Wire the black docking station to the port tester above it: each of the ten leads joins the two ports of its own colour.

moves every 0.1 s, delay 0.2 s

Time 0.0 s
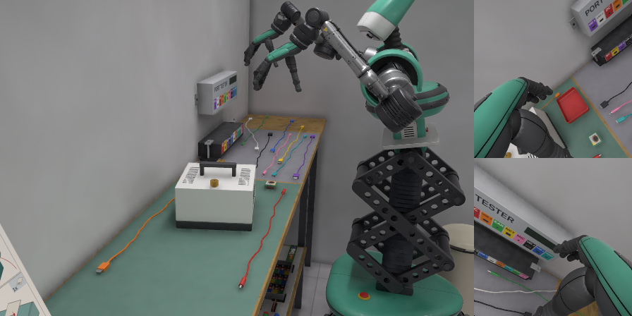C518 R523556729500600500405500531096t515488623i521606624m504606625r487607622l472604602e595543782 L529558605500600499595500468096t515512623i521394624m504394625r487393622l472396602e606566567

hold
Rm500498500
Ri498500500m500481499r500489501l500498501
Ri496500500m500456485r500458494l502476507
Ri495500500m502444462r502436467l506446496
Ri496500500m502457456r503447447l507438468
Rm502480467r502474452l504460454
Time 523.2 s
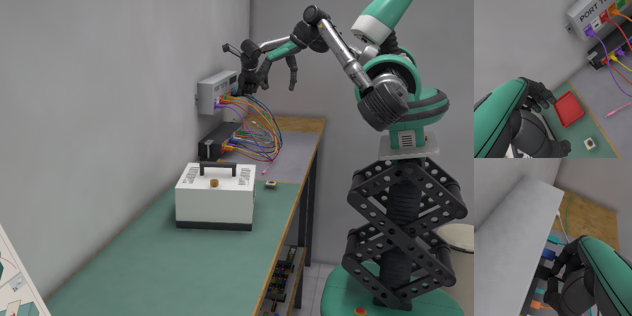C518 R503588725471596497532512594001t517534607i519558607m506543569r490540564l479539556e582531743 L530558611500600500595500469061t515491625i521415626m504415625r488414622l473413610e588559544

R508487497510499506500t500500499i500501500m500500502
R508489496511499506500i500498500m500501503
R506492497508499504500l500500502
R503496499504499502500
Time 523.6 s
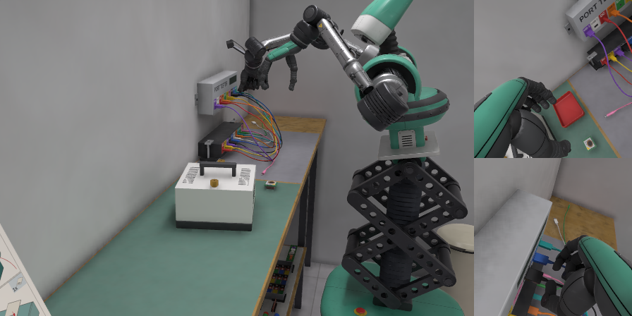C518 R505583725465593508531504595006t518532606i518563608m506543572r490540566l478539558e584526742 L530558611500600500595500469061t515491625i521415626m504415625r488414622l473413610e588559544

R501499500
Rl501500501
hold
R501500499t500499500i500501500
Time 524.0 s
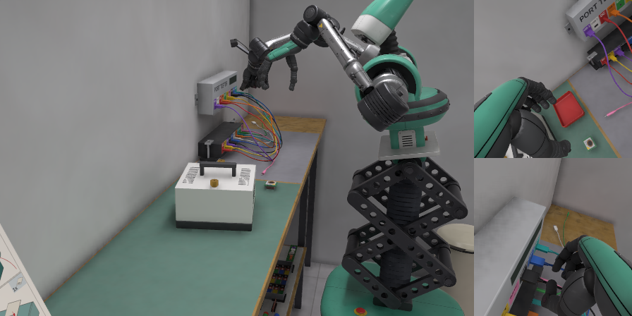C518 R506582725463592511530501595005t518533606i518562608m506544574r490540566l479539560e585525742 L530558611500600500595500469061t515491625i521415626m504415625r488414622l473413610e588559544

R506500497500500499500
R514500495500499498500
R526499490499498496500
R537499485498497494500
R545501478498495493500
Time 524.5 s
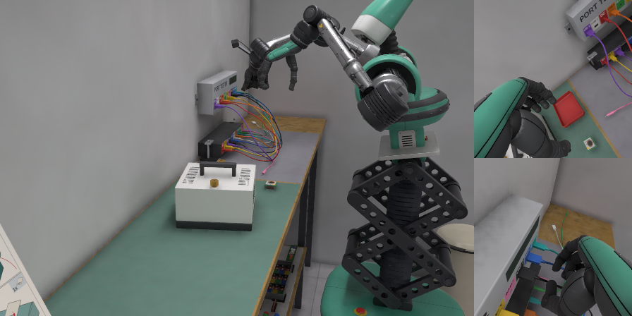C518 R510583723465593511529500596006t517532606i518563608m506544574r490540566l479539560e587524744 L530558611500600500595500469061t515491625i521415626m504415625r488414622l473413610e588559544

R548503473498493493500e510489506
R544507466499490495500e507490500
R539510460500487496500
R534514456500485498500
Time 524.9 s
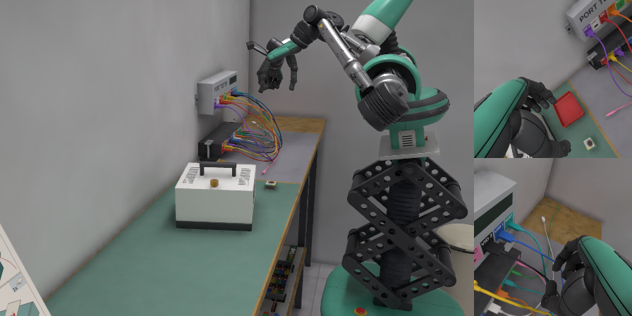C518 R528583713472596505521501598006t517532606i518563608m506544574r490540566l479539560e591519747 L530558611500600500595500469061t515491625i521415626m504415625r488414622l473413610e588559544

R530515453500483500500
R528517452499482500500
R526517453500482500500
R522518454500481500500
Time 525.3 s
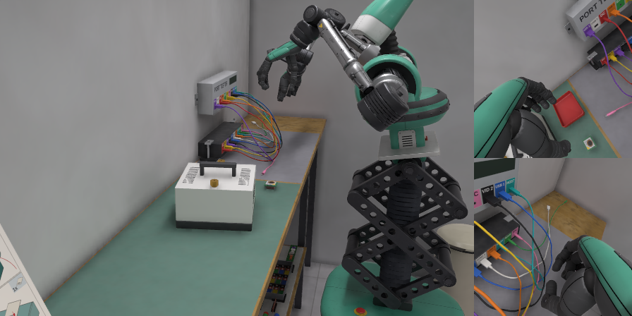C518 R542589694472596500498500600006t517532606i518563608m506544574r490540566l479539560e588519740 L530558611500600500595500469061t515491625i521415626m504415625r488414622l473413610e588559544

R516518455500481500500
R510519458499481499500e487513477
R505519459500480498500e482526483
R501520461500480498500e480535486
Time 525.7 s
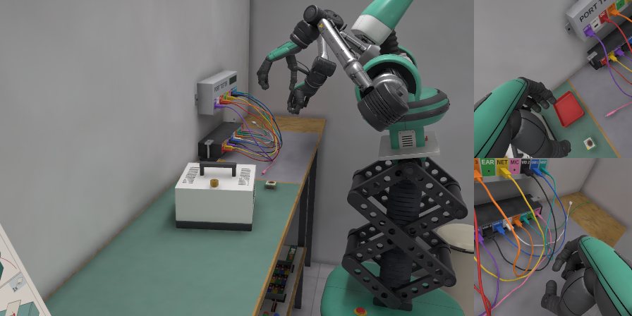C518 R550596675473596493471499596006t517532606i518563608m506544574r490540566l479539560e584522729 L530558611500600499595500469061t515491625i521415626m504415625r488414622l473413610e588559544

R498521462500480498500e481539487
R496520463500481499500e485538486
R496520463501481499500e488536484
R494521464501480499500e490538486
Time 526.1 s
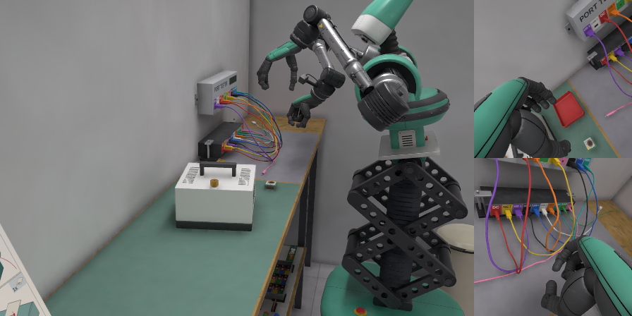C518 R550605658479597486446501584006t517532606i518563608m506544574r490540566l479539560e576537723 L530558611500600500595500469061t515491625i521415626m504415625r488414622l473413610e588559544

R491521466501480499500e493535487
R487523470501480499500e495536491
R481523474501481500500e497535495
R475524481501481500500e498535500
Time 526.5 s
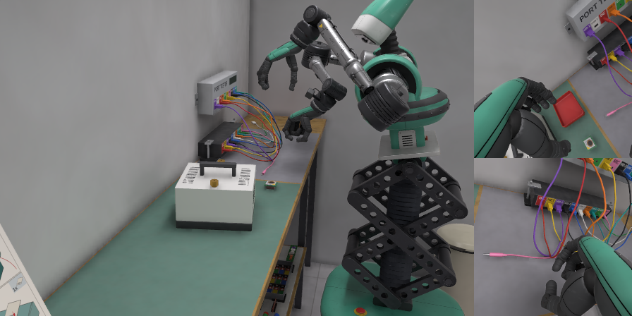C518 R547614643486597483424501566006t517532606i518563608m506544574r490540566l479539560e573552717 L530558611500600500595500469061t515491625i521415626m504415625r488414622l473413610e588559544

R470525486501482500500e500534504
R467524491501484500500e502533505
R469521494501486500500e503531504
R476516497501489500500e503524504
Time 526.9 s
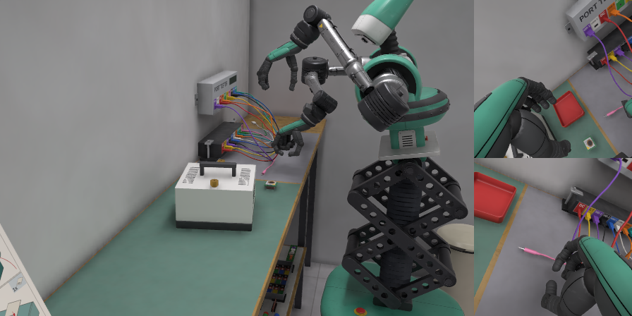C518 R537624635492598482410501543006t517532606i518563608m506544574r490540566l479539560e573566717 L530558611500600500595500469061t515491625i521415626m504415625r488414622l473413610e588559544

R483511499500493500500e502515503
R491505500500497501500e501507502
R497502501500499501500
hold
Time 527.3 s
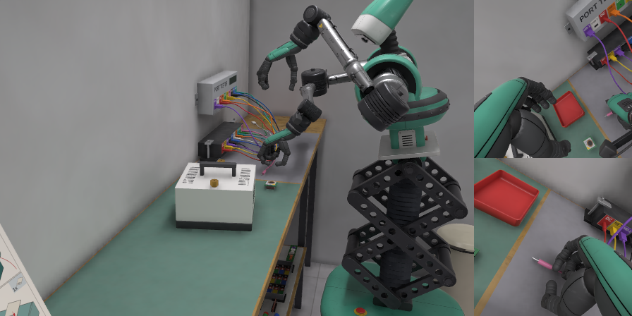C518 R528630633495598482405501531006t517532606i518563608m506544574r490540566l479539560e574573717 L530558611500600500595500469061t515491625i521415626m504415625r488414622l473413610e588559544

hold
R496503504501500500500t500501500i500498499e502507502
R491506507t500504499i500496498m500500499r500501498l500500498e503514503
R489510509502500499500t500501500i500499500m500500501r500501500l500500499e504519503
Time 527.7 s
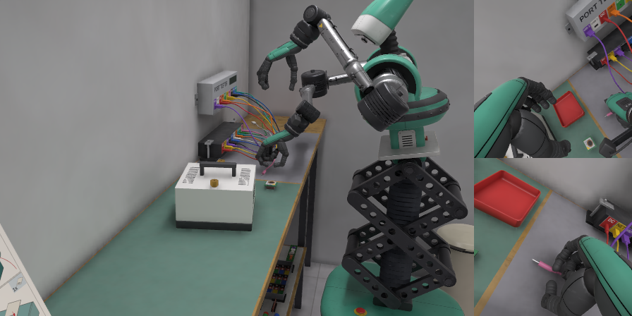C518 R528630633494598482405500530006t517532606i518563608m506544574r490540566l479539560e574574718 L530558611500600500595500469061t515491625i521415626m504415625r488414622l473413610e588559544

R490513508t500503499i500497499m500500499r500500499l500500499e505519502
R494513506501500500500t500499501i500501501m500500501r500500501l500500501e504513501
R498510502e502507500
Rt500498501
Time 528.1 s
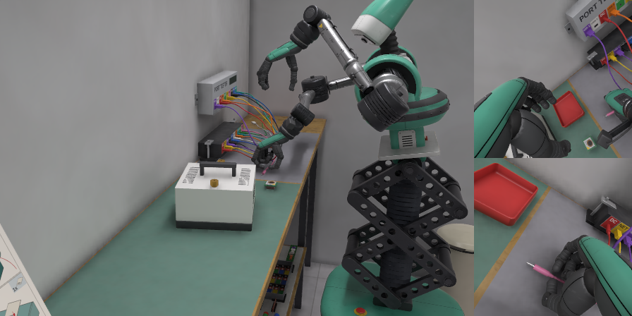C518 R524635637496599484405501530002t517534606i518560607m506544574r490540565l479539559e576581719 L530558611500600500595500469061t515491625i521415626m504415625r488414622l473413610e588559544

hold
hold
Rt500501501i500499501
R500502499t500503501i500496501
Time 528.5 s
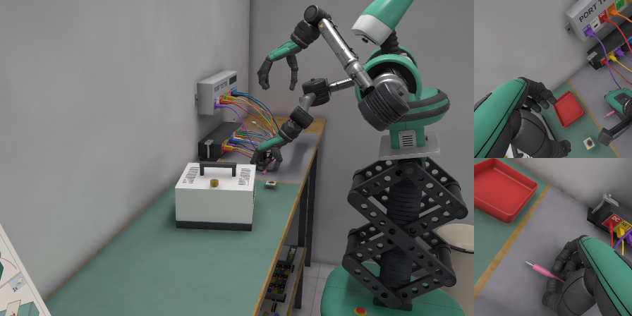C518 R524636637495599485405500530002t518534605i518560607m506544574r490541566l479539559e576581719 L530558611500600500595500469061t515491625i521415626m504415625r488414622l473413610e588559544

hold
R500502499t500503501i500496501
Rt500502501i500496501
Ri500496501
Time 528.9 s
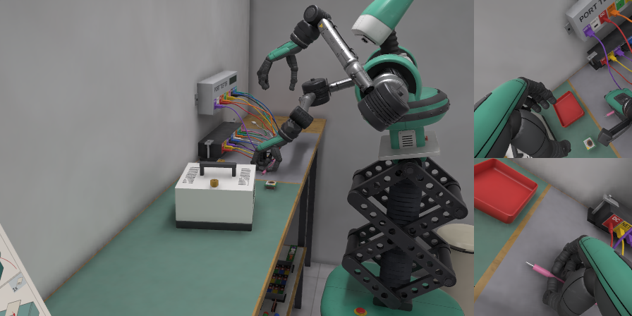C518 R524636637495599485405500530000t517537606i519557607m506544574r490541566l479539559e576581719 L530558611500600500595500469061t515491625i521415626m504415625r488414622l473413610e588559544

Rt500499500i501495500
Rt500499499i500498499
R500500499t501503498i501496498m500500498r500500498l500500498
R501496499t501506498i501495497m500500497r500500497l501500497
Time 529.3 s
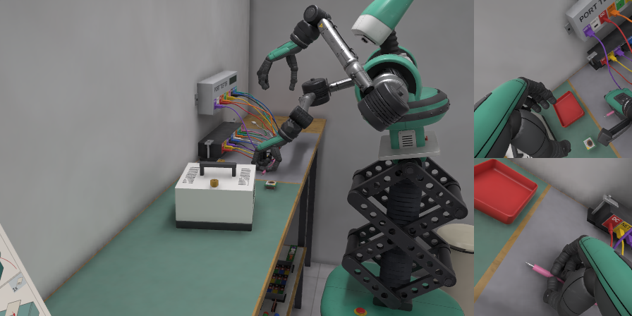C518 R523636637495599485405500530000t518537606i519554608m506544574r490541566l479539559e575581719 L530558611500600500595500469061t515491625i521415626m504415625r488414622l473413610e588559544

R501491499
R501488500t500504498i500496498m500500497r500500497l501501497
R500490500t500502499i500497499m500500497r500500497
R500492501i500498499m500500497l500500498
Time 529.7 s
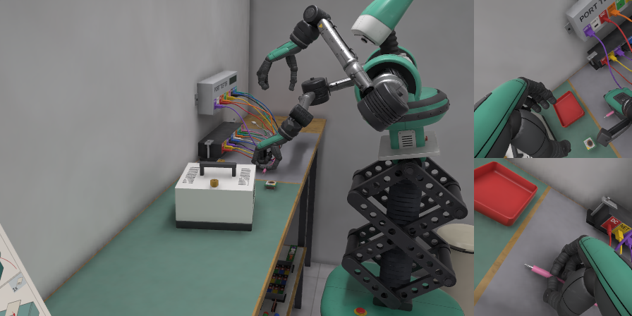C518 R524633637495599485405500530000t518538606i519553608m507544571r490540563l479539556e575580719 L530558611500600500595500469061t515491625i521415626m504415625r488414622l473413610e588559544

Rm500500497r500501498l500501498
R500498500l500500499
hold
hold
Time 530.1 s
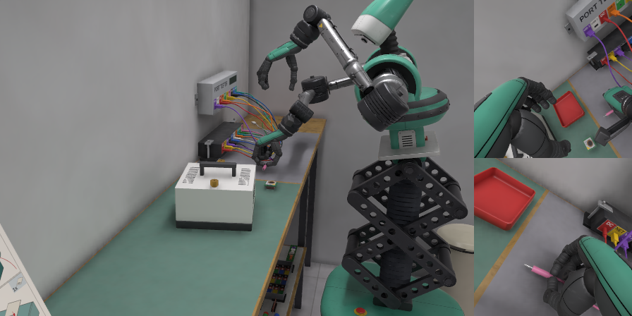C518 R524631637495599485405500530000t518537606i519553608m507544567r490541560l479540554e575579719 L530558611500600500595500469061t515491625i521415626m504415625r488414622l473413610e588559544

hold
R505499499499502500500t500503499i500497498
R512498498498505501500t500504498i501496498m500500499r499501499
R521498497496510502500l500501499
R528498498494514503500
R531497501494516503500r500500499e504513499
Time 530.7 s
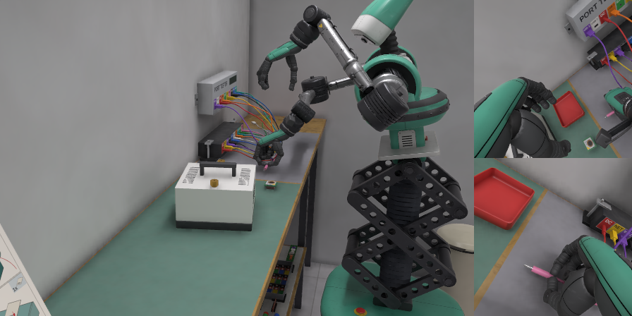C518 R526630636493598483406500535000t517538606i519553608m507544567r490542560l479540554e575580719 L530558611500600500595500469061t515491625i521415626m504415625r488414622l473413610e588559544

R530497506495517503500t501505498i501495498m500501499
R528497512496518503500i501495497r500500499
R525497517497519503500t501506497i501494496
R523497523498519502500t501507497i501493496e501502506
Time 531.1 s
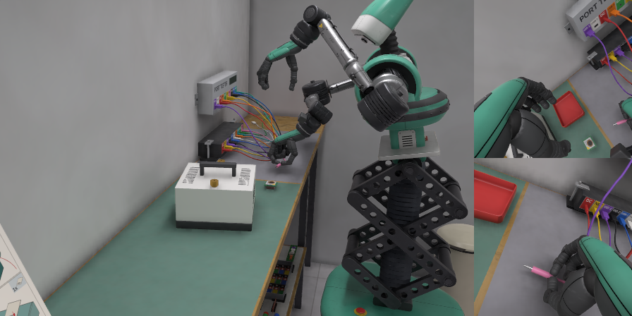C518 R539629637484596477417499556000t518538606i520553608m507544566r490542559l478541553e577585719 L530558611500600500595500469061t515491625i521415626m504415625r488414622l473413610e588559544

R520498527498519501500t501508496e500497509
R517498531499519501500e496486512
R515497535500519500500t501509495i501492495m500500499l500500499e491470513
R514496538500519500500i501491494r500501499e490459514
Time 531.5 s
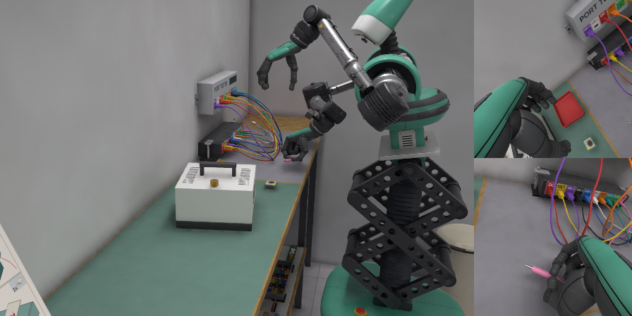C518 R547628647475594479435500576000t518538606i520553608m507545565r490542558l478541553e577584722 L530558611500600500595500469061t515491625i521415626m504415625r488414622l473413610e588559544

R513495539500520500500t501510495e492459513
R513493538500520500500e495463513
R512492537500520500500i502490494m500500498r500500498l500501499e498468513
R511489537501520500500e500470515
